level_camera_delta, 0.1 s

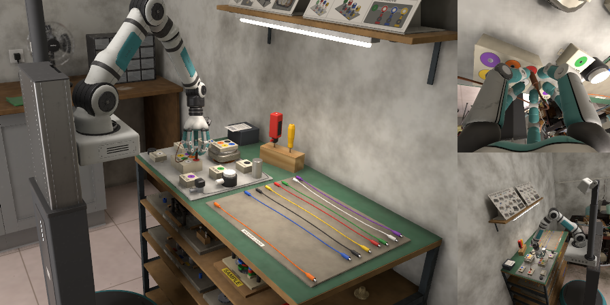R -116 725 1757, 3 96 -29, 9 -29 -95, 32, tips 0 -24 147, 23 -8 146, 14 20 147, -14 20 147, -23 -8 147. Base. Camera 817, 1 38 92, 100 -2 0

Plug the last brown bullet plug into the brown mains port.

R500507500500500500501i500500500m500500500r500500500l500500500
